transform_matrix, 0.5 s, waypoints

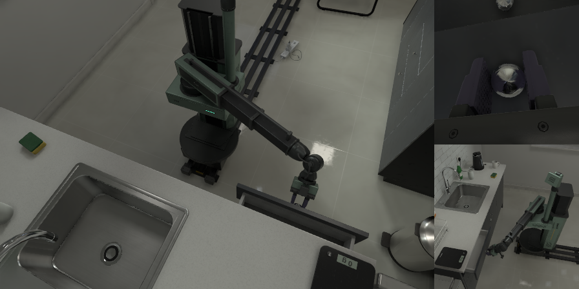R 471 680 802, 74 1 -67, -1 100 0, 34. Camera 882 586 1872, -44 -26 -86, -41 91 -7
matrix: -0.669 -0.007 0.743 0.471 -0.002 1.000 0.008 0.680 -0.743 0.003 -0.669 0.802; gripper: 0.034

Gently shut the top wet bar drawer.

matrix: -0.667 0.001 0.745 0.566 0.003 1.000 0.001 0.680 -0.745 0.003 -0.667 0.802; gripper: 0.000
